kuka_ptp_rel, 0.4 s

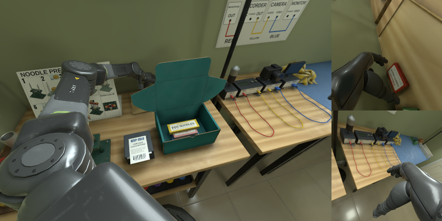R joints 99 39 -72 100 -112 93 -123, 518 -154 347, 0 0 -100, 100 0 0, 96, tips 15 -12 123, 21 106 124, 4 106 125, -13 107 122, -28 104 102. L joints 82 61 -109 51 129 -29 -67, 571 574 47, 17 30 -94, -86 51 0, 93, tips 15 8 124, 24 -101 126, 7 -101 125, -10 -41 66, -21 -40 59. Torso joints 363. Base. Head 37 46. Camera 58 51 595, 54 42 -73, 61 -79 0

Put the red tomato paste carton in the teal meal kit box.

L: PTP_REL {A1 -3.76, A2 -1.33, A3 2.67, A4 -2.47, A5 1.89, A6 0.62, A7 -2.91}
